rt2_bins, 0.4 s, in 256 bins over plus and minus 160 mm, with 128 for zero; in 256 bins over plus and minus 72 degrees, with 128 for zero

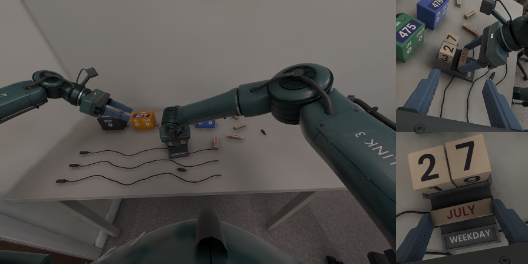R 525 127 59, 44 11 -89, 25 -97 0, 77. L 507 292 207, 21 -79 -58, -94 -33 12, 57. Base. Camera 113 5 477, 75 5 -66, 7 -100 0

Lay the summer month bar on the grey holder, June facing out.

0 127 128 122 132 116 128 103 128 128 128 128 128 128 123 128 128 128
